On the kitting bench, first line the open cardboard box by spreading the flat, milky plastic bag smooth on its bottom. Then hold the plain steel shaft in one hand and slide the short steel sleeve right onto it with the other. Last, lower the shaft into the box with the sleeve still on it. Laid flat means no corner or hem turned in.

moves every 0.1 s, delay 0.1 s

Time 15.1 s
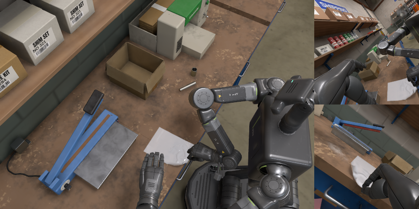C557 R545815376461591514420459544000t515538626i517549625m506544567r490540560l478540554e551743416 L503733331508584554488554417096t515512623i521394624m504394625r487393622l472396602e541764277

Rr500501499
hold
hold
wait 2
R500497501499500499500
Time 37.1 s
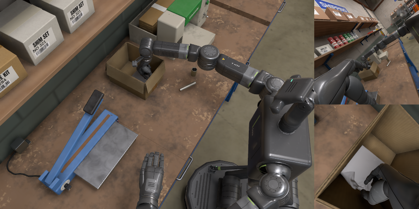C557 R494796485546583469432556547006t515532624i515562625m506544574r490540565l478540559e567741476 L503733331508584554488554417096t515512623i521394624m504394625r487393622l472396602e541764276

R499479503505500507500t500497500i500502500
R494480505506499510500t500492500i499508500
R491483508508498513500t500490500i499510500
R488486510509498514500
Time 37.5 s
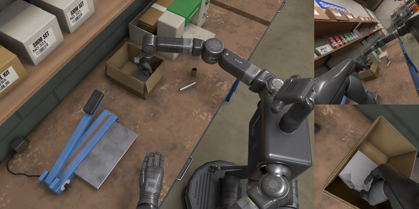C557 R492788487536590476425543551013t515527624i515566626m506544574r490540566l478540560e573736482 L503733331508584554488554417096t515512623i521394624m504394625r487393622l472396602e541764276

R488488510509498514500
R491491508507499512500
R494494505505499508500
R498496503
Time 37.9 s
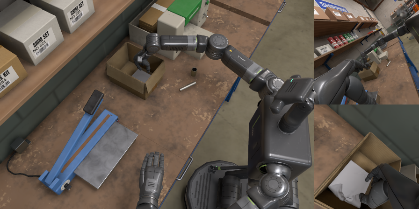C557 R486784491520597487418523553022t515522624i515572626m506544574r490540566l478540560e577735486 L503733331508584554488554417096t515512623i521394624m504394625r487393622l472396602e541764276

R500498501501500502500
R501499500500500501500
hold
hold
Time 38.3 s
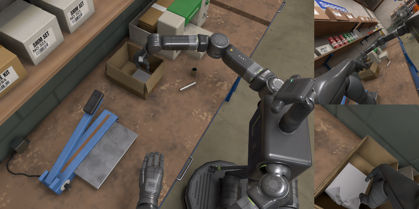C557 R486784491517598489418521553022t515521624i515572626m506544574r490540566l478540560e577735486 L503733331508584554488554417096t515512623i521394624m504394625r487393622l472396602e541764276

R500507499502500502500
R498517499504500505500
R497529501506500509500e508512509
R496535501507500512500e509514510
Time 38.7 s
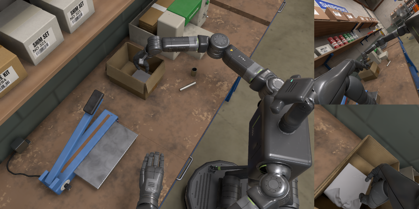C557 R485789491513599493417515553022t515521624i515572626m506544574r490540566l478540560e579738489 L503733331508584554488554417096t515512623i521394624m504394625r487393622l472396602e541764276

R496537500506500511500e507516507
R497536499504500508500e504516503
R499531499502500505500
R501528500
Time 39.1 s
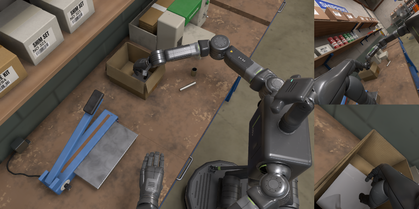C557 R482804492500600500416500554022t515521624i515572626m506544574r490540566l478540560e581744490 L503733331508584554488554417096t515512623i521394624m504394625r487393622l472396602e541764276

R501521500
R501517500
R501509500
R501506500
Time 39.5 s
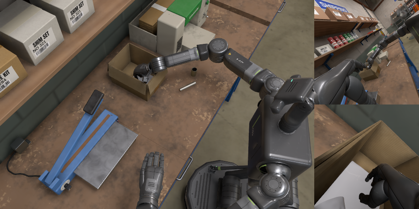C557 R482812492498600500416498554022t515521624i515572626m506544574r490540566l478540560e581748490 L503733331508584554488554417096t515512623i521394624m504394625r487393622l472396602e541764276

R499507502 L500499501
R497507504
R495507506
R493506508
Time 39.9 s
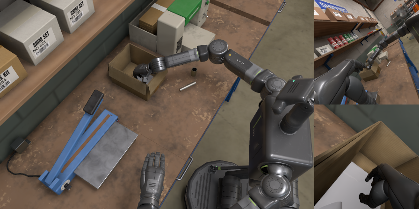C557 R481813492498600501416498554022t515521624i515572626m506544574r490540566l478540560e579749488 L504733331508584554488554417096t515512623i521394624m504394625r487393622l472396602e541764276

R492504508
R492503508
R493503508
R493503508t500505500i500501500
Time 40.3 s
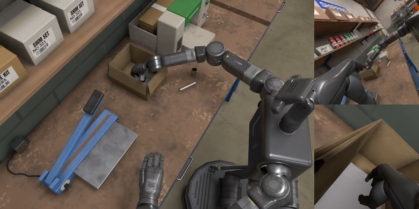C557 R477813495499600500416499554025t515517625i515572626m506544574r490540566l478540560e576750486 L503733331508584554488554417096t515512623i521394624m504394625r487393622l472396602e541764276

R492503508t500506500
R492503508t501506500
R492503508t501507500
R492503508t501508499
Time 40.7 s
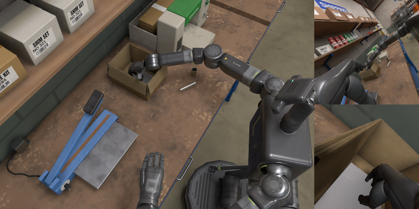C557 R474813498499600500416499554026t515518625i515572626m506544574r490540566l478540560e573751482 L503733331508584554488554417096t515512623i521394624m504394625r487393622l472396602e541764276

R492503508t501508499
R492503508t501508499
R492503508t500507499
R492503507
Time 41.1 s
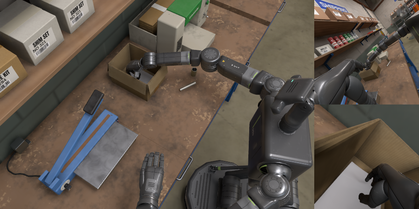C557 R470813500499600500416499554021t516522624i515572626m506544574r490540566l478540560e568752477 L503733331508584554488554417096t515512623i521394624m504394625r487393622l472396602e541764276

R494503506t500505499
R496503505i500501500
R498503504t500502500
Ri500502500
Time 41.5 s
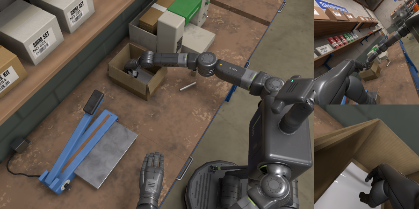C557 R468813502499600500416499554018t515524624i515571625m506544574r490540566l478540560e565753472 L503733331508584554488554417096t515512623i521394624m504394625r487393622l472396602e541764276

Rt500501500i500503500
Rt499500500i500501500
hold
Rt500499500
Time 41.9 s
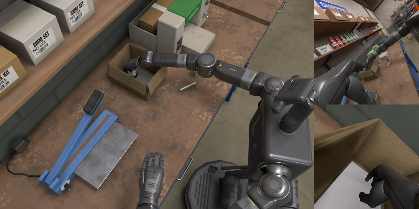C557 R468813502499600500416499554020t515524624i515573625m506544574r490540566l478540560e565753471 L503733331508584554488554417096t515512623i521394624m504394625r487393622l472396602e541764276

hold
R502502502t500498500
R502500501
R502495501t499498501
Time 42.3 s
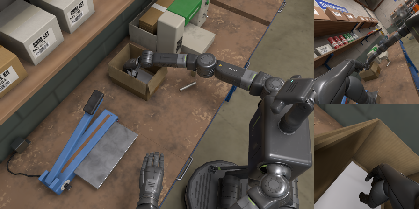C557 R468813502499600500416499554020t515523624i515573625m506544574r490540566l478540560e565753472 L503733331508584554488554417096t515512623i521394624m504394625r487393622l472396602e541764276

R502488501i499499500
R502480500
R505474497500500499500
R509469495499500498500
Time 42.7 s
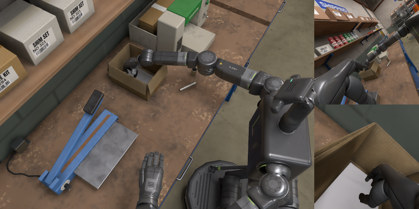C557 R468808503499600501416499554022t515521625i515572625m506544574r490540566l478540560e567750475 L503733331508584554488554417096t515512623i521394624m504394625r487393622l472396602e541764276

R514465492498500496500e509476514
R518464491497500495500
R519465490496500495500
R517470490496500495500
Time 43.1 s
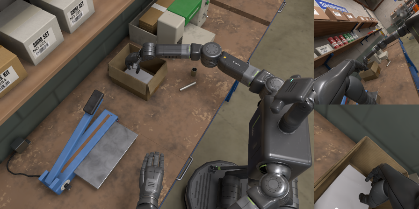C557 R473795499504600498416505554022t514521625i515572625m506544574r490540566l478540560e572741482 L503733331508584554488554417096t515512623i521394624m504394625r487393622l472396602e541764276

R513477492497500496500
R509486494
hold
R502498499500500499500
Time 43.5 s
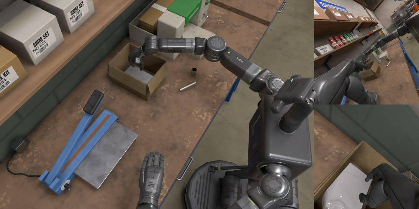C557 R478787496508600495416510554022t514521625i515572625m506544574r490540566l478540560e574737484 L503733331508584554488554417096t515512623i521394624m504394625r487393622l472396602e541764276

R501499500
R501499500
Ri500501500
Rt500495501i501507502m500500507r500499502
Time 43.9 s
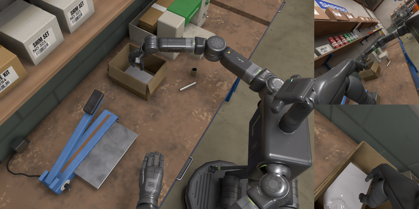C557 R478787496509599495416511554022t514521625i515572625m506544574r490540566l478540560e574737483 L503733331508584554488554417096t515512623i521394624m504394625r487393622l472396602e541764276

Rt500484502i502515502m499506526r500497515l501497508
Rt500473500i504525500m498531545r498516544l500503531
Rt501472497i502525497m498555543r496548553l496530547
Ri504518497m499551525r496562539l491561536
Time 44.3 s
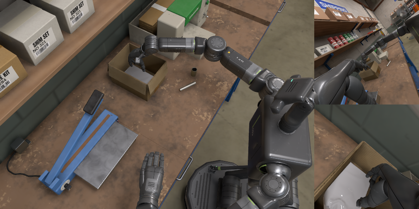C557 R478787496509599495416511554071t515497625i518597626m505569619r488552609l479542590e574737483 L503733331508584554488554417096t515512623i521394624m504394625r487393622l472396602e541764276

Rm499530507r499548514l492559514
Rm500516500r501525500l499538496
Rr501512498l501514494
Rl501506497
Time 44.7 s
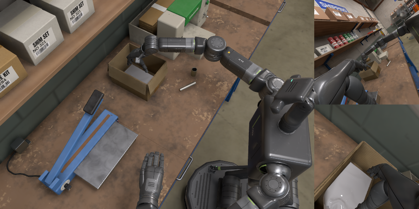C557 R478787496509599495416511554096t515488623i521606624m504604626r488603622l471601604e574737483 L503733331508584554488554417096t515512623i521394624m504394625r487393622l472396602e541764276

Rt500509501i500496501m500496499r500497499l501496502
Rt500510501m500495500r500496500l500497502
R501499500499500500500i500495501m500495500r500495500l500496502
R500500499499500499500t500506500i500494500m500494500r500495500l500496502
